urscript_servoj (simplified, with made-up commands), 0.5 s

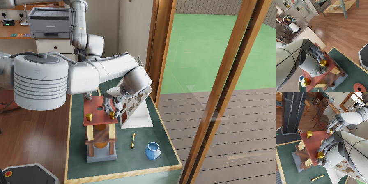R joints 78 52 -85 87 129 -69 -88, 605 -181 287, 0 0 -100, -58 82 0, 18, tips 16 32 134, 26 67 135, 7 67 135, -11 45 61. L joints 88 41 -98 114 99 -30 -24, 513 -36 287, 1 0 -100, 23 97 0, 18, tips 16 -32 134, 26 -67 135, 7 -67 135, -11 -46 60. Torso joints 923. Base. Camera 517 -844 866, 23 79 -57, 97 -22 9
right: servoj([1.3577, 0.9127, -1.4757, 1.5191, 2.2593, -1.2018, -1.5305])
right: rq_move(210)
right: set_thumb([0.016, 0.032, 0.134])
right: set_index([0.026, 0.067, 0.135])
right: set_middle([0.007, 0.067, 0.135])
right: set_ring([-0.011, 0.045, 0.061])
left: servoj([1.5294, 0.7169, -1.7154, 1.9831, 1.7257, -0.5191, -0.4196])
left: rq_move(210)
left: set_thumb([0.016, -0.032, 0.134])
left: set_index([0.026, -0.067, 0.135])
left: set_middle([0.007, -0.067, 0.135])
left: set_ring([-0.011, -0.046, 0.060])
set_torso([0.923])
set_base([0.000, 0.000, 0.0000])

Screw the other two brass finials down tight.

right: servoj([1.4742, 1.0962, -1.7729, 1.8826, 1.9680, -0.4826, -0.6166])
right: rq_move(246)
right: set_thumb([0.018, 0.056, 0.125])
right: set_index([0.024, 0.054, 0.132])
right: set_middle([0.006, 0.057, 0.131])
right: set_ring([-0.011, 0.046, 0.060])
left: servoj([1.4150, 0.5259, -1.4345, 1.6365, 2.1215, -1.2138, -1.4080])
left: rq_move(247)
left: set_thumb([0.017, -0.056, 0.126])
left: set_index([0.024, -0.055, 0.131])
left: set_middle([0.006, -0.056, 0.130])
set_torso([0.924])
set_base([0.000, 0.000, -0.0009])
